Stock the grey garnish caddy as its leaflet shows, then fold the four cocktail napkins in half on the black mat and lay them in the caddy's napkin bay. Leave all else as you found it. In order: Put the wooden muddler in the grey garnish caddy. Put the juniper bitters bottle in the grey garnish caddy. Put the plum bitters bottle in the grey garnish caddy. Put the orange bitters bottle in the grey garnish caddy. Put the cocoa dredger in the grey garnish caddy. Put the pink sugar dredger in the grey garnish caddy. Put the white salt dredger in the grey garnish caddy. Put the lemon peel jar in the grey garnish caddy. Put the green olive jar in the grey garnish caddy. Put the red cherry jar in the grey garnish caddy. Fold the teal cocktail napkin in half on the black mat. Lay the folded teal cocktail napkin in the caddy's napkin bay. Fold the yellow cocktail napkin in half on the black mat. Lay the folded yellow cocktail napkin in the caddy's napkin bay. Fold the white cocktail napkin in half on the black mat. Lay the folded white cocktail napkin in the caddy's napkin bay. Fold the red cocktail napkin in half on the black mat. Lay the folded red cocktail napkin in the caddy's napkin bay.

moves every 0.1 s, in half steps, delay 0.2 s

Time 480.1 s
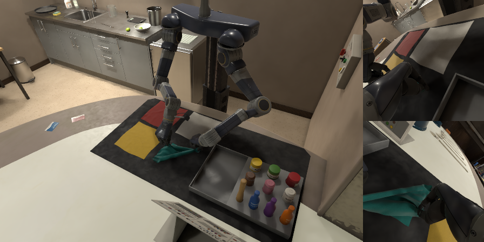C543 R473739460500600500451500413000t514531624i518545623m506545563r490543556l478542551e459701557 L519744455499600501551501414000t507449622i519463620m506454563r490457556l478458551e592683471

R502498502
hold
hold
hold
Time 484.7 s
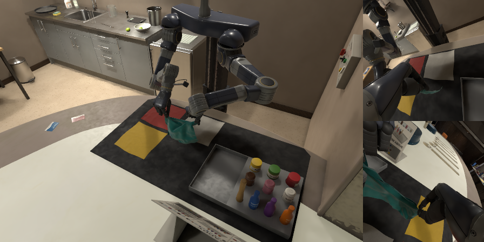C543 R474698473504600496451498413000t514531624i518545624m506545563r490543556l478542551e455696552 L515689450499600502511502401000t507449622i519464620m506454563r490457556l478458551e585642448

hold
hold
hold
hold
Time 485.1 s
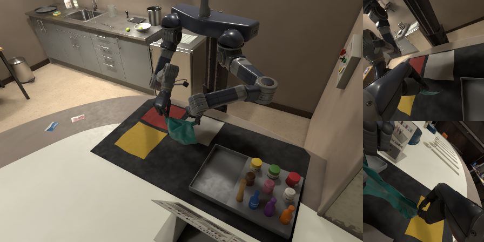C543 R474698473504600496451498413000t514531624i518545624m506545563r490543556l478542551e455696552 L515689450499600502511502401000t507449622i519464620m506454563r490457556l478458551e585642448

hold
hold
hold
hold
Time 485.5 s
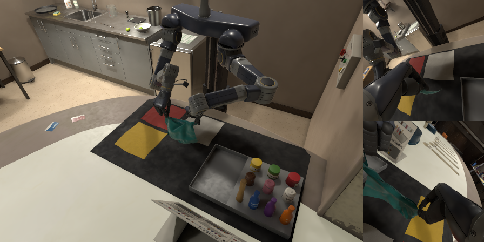C543 R474698473504600496451498413000t514531624i518545624m506545563r490543556l478542551e455696552 L515689450499600502511502401000t507449622i519464620m506454563r490457556l478458551e585642448

hold
hold
hold
hold
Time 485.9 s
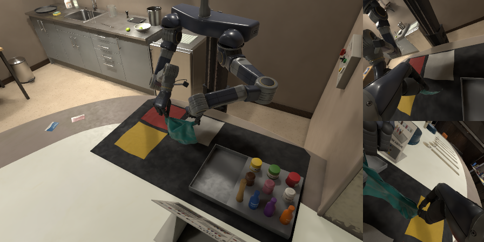C543 R474698473504600496451498413000t514531624i518545624m506545563r490543556l478542551e455696552 L515689450499600502511502401000t507449622i519464620m506454563r490457556l478458551e585642448

R497500495 L494502497500498500500
R492502488 L490506488500496500500
R486504477 L486510477500492500500
R480506468e486486487 L484514468498490500500
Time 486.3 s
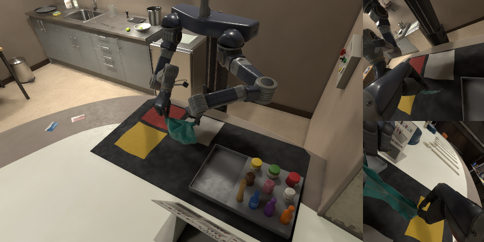C543 R474699472504600496451498413000t514531624i518545624m506545563r490543556l478542551e455696551 L514690449499600502512502401000t507449622i519464620m506454563r490457556l478458551e585642448

R478506463 L479516461498488500500
R475506461 L475518459500486500500e469502490
R475506459 L476518457500486500500
R477506459 L478516457498486500500
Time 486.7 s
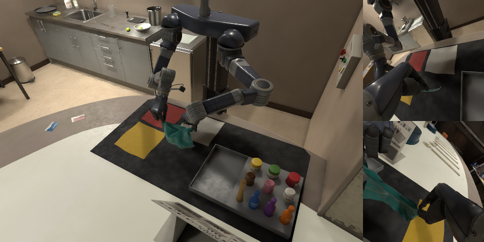C543 R469700464504600496451498413000t514531624i518545624m506545563r490543556l478542551e453694549 L510693441500600502520502402000t507449622i519464620m506454563r490457556l478458551e581644446

R477506459 L478516457498486500500
R475506459 L478518457498486500500
R475506461 L475518459500486500500e462502495
R475506461 L475518459500486500500e456500494
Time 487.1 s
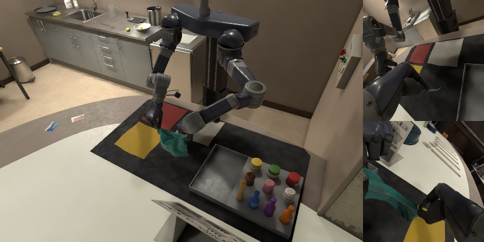C543 R464702454504600496451499413000t514531624i518545624m506545563r490543556l478542551e452690545 L505697430500600502530502405000t507449622i519464620m506454563r490457556l478458551e574645445

R475508461 L477518459498486500500
R478510465 L480522466498486500500
R489518482 L491526484498490502500
R498528500 L501530504
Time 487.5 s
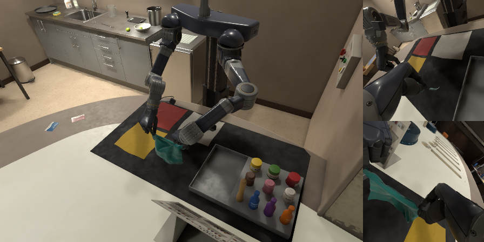C543 R458704444504600496451499413000t514531624i518545624m506545563r490543556l478542551e451685540 L500702421500600502540502409000t507449622i519464620m506454563r490457556l478458551e565646443

R506532511 L509532518
R509532518 L512532525
R508530522 L514530525e517516505
R508530524 L513528527e518510503
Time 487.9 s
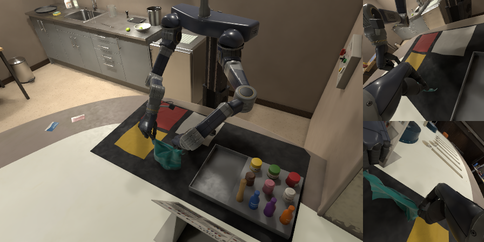C543 R459711444504600496451498413000t514531624i518545624m506545563r490543556l478542551e452688542 L501710422499600502543502410000t507449622i519464620m506454563r490457556l478458551e566651444

R510528524 L513526527
R512526525 L513526529
R514526525 L515526529
R514526525 L515526529
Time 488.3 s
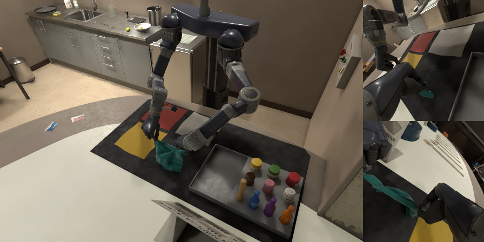C543 R461718449504600496451498413000t514531624i518545624m506545563r490543556l478542551e454692547 L503717427499600501543501410000t507449622i519464620m506454563r490457556l478458551e572654446

R513526527 L515526529
R513526527 L515524529
R511526527 L514524531
R511524527 L515524529
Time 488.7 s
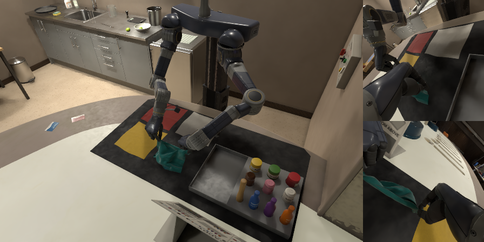C543 R463723453504600496451498413000t514531624i518545624m506545563r490543556l478542551e455696551 L506722432499600501543502410000t507449622i519464620m506454563r490457556l478458551e576657448

R513524527 L515526529e517510509
R513524527 L515526529
R513524527 L515524529
R513524527 L515524529
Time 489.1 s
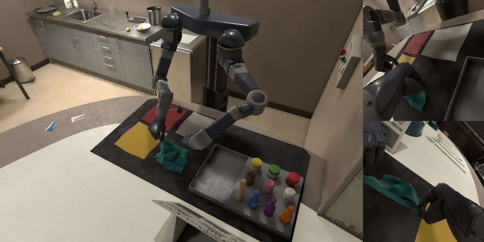C543 R466728458504600496451498413000t514531624i518545624m506545563r490543556l478542551e457700556 L510728438499600501543501410000t507449622i519464620m506454563r490457556l478458551e580660450

R513524529 L515524529
R513524529e503512525 L514524531
R515522527 L515524529
R513522527 L513524529
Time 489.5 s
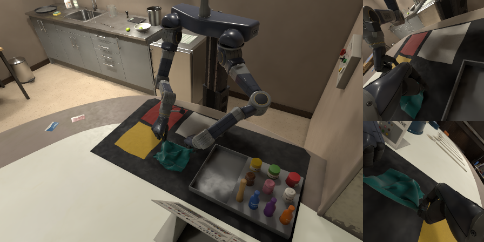C543 R470735464504600496451498413000t514531624i518545624m506545563r490543556l478542551e460704564 L513734444499600501543502410000t507449622i519464620m506454563r490457556l478458551e586664454

R513522527 L513524529e512508510
R512520525 L513522527
R510518522 L514518525
R510516522 L512514525
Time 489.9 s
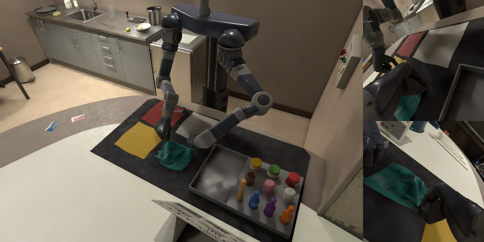C543 R472739469504600496451498413000t514531624i518545624m506545563r490543556l478542551e462706568 L516739449499600501543501410000t507449622i519464620m506454563r490457556l478458551e588666456

R508512520 L510512520
R509512518 L508512520
R507510516 L507510518
R506508513 L506508513
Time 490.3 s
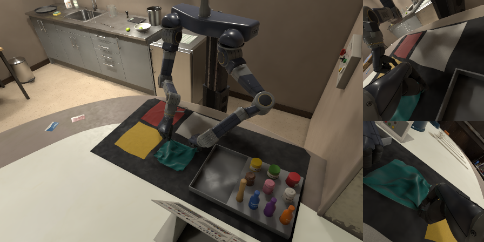C543 R474742473504600496451498413000t514531624i518545624m506545563r490543556l478542551e464707573 L518743453499600501543502410000t507449622i519464620m506454563r490457556l478458551e591668459

R504506511 L506506511
R502504509 L504504509
hold
hold
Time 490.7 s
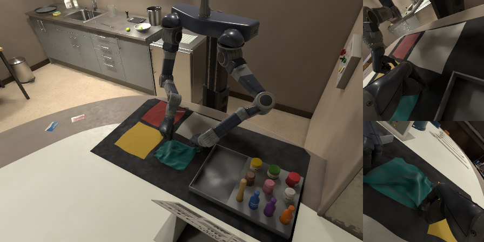C543 R475745475504600496451498413000t514531624i518545624m506545563r490543556l478542551e466708575 L520745456499600501543502410000t507449622i519464620m506454563r490457556l478458551e593670461

hold
Li502507496
Lt507502502i498491504m500501502r500501502l500501501
Lt502536506i495457509m500502506r500502505l501501503
Lt506556503i494438505m500502509r500504507l501502507
Lt508560499i497439501m500501506r500502507l500501504
Lt507535495i501466494m500500503
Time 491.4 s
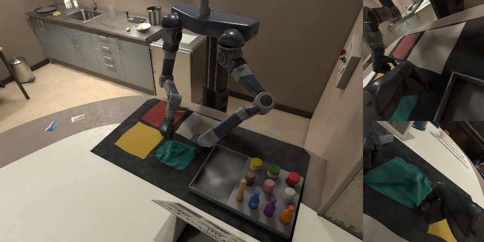C543 R475745475504600496451498413000t514531624i518545624m506545563r490543556l478542551e466708576 L520745456499600501543502410003t507466626i516441627m506455567r490458559l478459553e593670461

Lt503514497i501487497m500501504r500500502l500500502
Lt501503499r500500502
Lm500500502
hold
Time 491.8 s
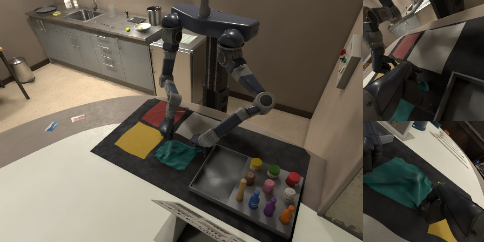C543 R475745475504600496451498413000t514531624i518545624m506545563r490543556l478542551e466708576 L520745456499600501543502410072t515512623i515394624m506457573r490460565l478460558e593670461

Ll501501501
L499490504
L499482504
L502474502
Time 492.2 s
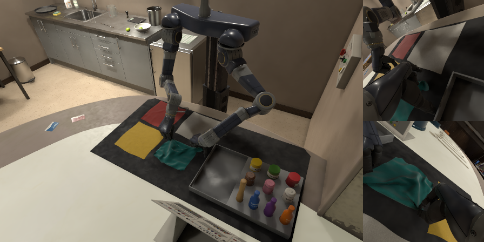C543 R475745475504600496451498413000t514531624i518545624m506545563r490543556l478542551e466708576 L520745456499600501543502410072t515512623i515394623m506456574r490460566l479461559e593670461

L502466502e504480491
L500460502
L498458500
L497458495500498500500
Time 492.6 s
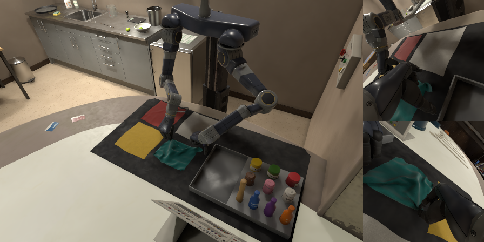C543 R475745475504600496451498413000t514531624i518545624m506545563r490543556l478542551e466708576 L520738456499600501543501410072t515512623i515394623m506456574r490460566l479461559e594667460

L496462491500494498500
L496474491500482498500
L497484493500472498500
L499488496500466498500e520496512
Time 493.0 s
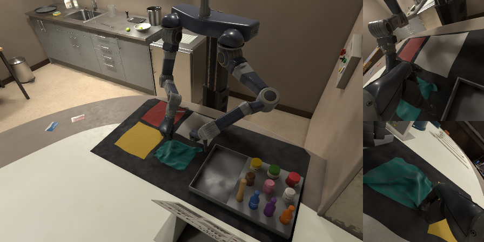C543 R475745475504600496451498413000t514531624i518545624m506545563r490543556l478542551e466709576 L519730454500600501547501411072t515512623i515394623m506456574r490460566l479461559e595664459

L497490495501466496500e519492510
L497490493501466496500
L495492493500466498500
L495492493500466498500
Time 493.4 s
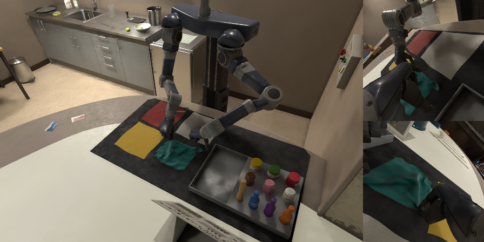C543 R476744475504600496451498413000t514531624i518545624m506545563r490543556l478542551e466709576 L519728452502600502567500426072t515512623i515394623m506456574r490460566l479461559e600663461

L498490491500466498500
L496490489500466498500e515492509
L496492489501466496500
L496492489499466496500
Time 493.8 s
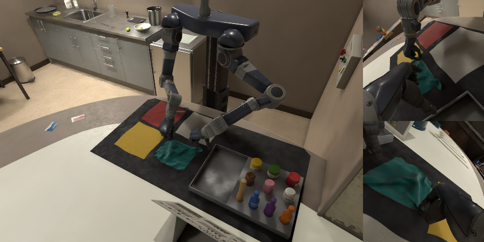C543 R475745475504600496451498413000t514531624i518545624m506545563r490543556l478542551e466708576 L518726450503600504584500446072t515512623i515394623m506456574r490460566l479461559e603663465

L496492491498468498500
L496492491500468498500
L496490491500466498500
L496490489501466496500e510486502
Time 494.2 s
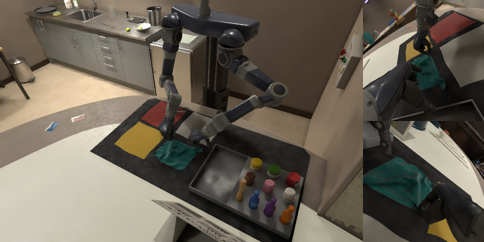C543 R475745475504600496451498413000t514531624i518545624m506545563r490543556l478542551e466708576 L517725447504600505596497472072t515512623i515394623m506456574r490460566l479461559e607661467

L496492489501466496500e508484500
L496494491498466498500e506488501
L495494493498466498500e506492503
L495494493500466498500
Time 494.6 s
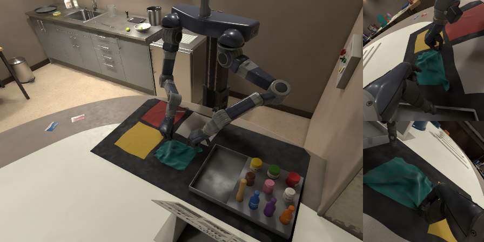C543 R475745475504600496451498413000t514531624i518545624m506545563r490543556l478542551e466709576 L516723444505600507600495494072t515512623i515394623m506456574r490460566l479461559e608659467

L493496493500466498500
L493496495501468496500e501488494
L493498495501468496500e498488491
L491500494500466498500e495494493
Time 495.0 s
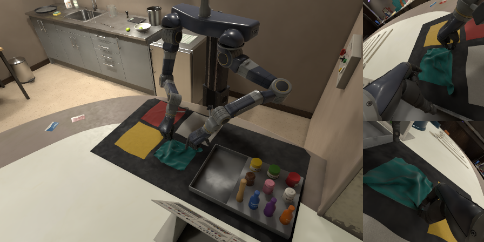C543 R475745475504600496451498413000t514531624i518545624m506545563r490543556l478542551e466708576 L515722442506599509597492523072t515512623i515394623m506456574r490460566l479461559e609657467

L489502496500466498500
L487504495501466496500
L482510499499466496500
L480516500499466496500
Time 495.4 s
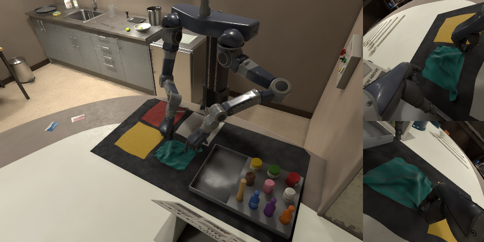C543 R475745475504600496451498413000t514531624i518545624m506545563r490543556l478542551e466708576 L512723440505599511588490546072t515512623i515394623m506456574r490460566l479461559e608657466

L477520504500466498500
L477520506500464498500
L477520506500466498500
L478520506499468496500e465534491
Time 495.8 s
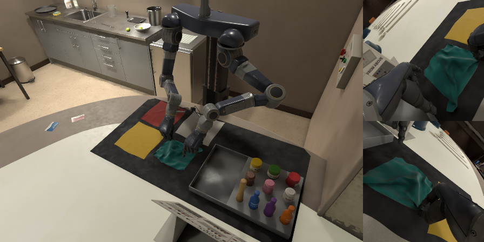C543 R475745475504600496451498413000t514531624i518545624m506545563r490543556l478542551e466708576 L508728440505599513573488568072t515512623i515394623m506456574r490460566l479461559e602665465

L480520507499470496500e463530491
L482518507500476498500
L485514505500480498500
L489508504500484498500
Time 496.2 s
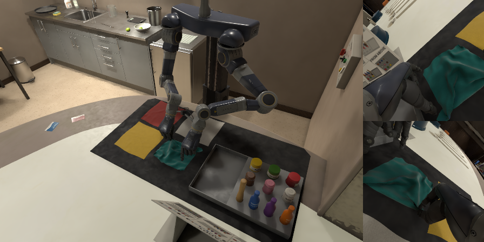C543 R475745475504600496451498413000t514531624i518545624m506545563r490543556l478542551e466708576 L504732440504599514557487581072t515512623i515394623m506456574r490460566l479461559e596671464

L493506505500490500500
L497502504498494500500
L499500504
L499498504500500500500
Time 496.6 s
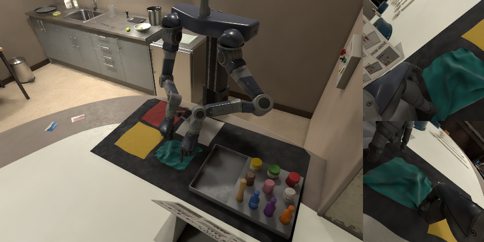C543 R475745475504600496451498413000t514531624i518545624m506545563r490543556l478542551e466708576 L502734441503599515549486586072t515512623i515394623m506456574r490460566l479461559e592675464

hold
hold
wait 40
L502508502
L502516502
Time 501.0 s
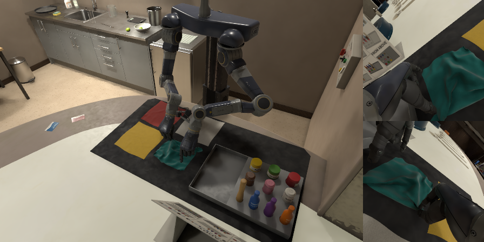C543 R475745475504600496451498413000t514531624i518545624m506545563r490543556l478542551e466708576 L501734441503599514548486586072t515512623i515394623m506456574r490460566l479461559e592675464

L502522502
L502526500
L504528501
L504526503
